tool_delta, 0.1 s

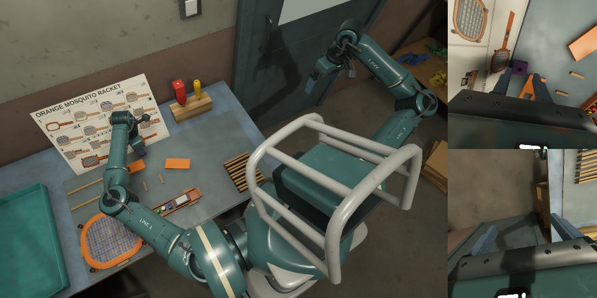R 376 664 611, 0 100 0, -88 0 -48, 110. L -328 921 471, 1 100 -1, 59 -1 -81, 44. Base. Camera 989, 3 89 46, 100 -3 0

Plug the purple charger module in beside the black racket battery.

R501500500 L499495508501500500500 B500500500
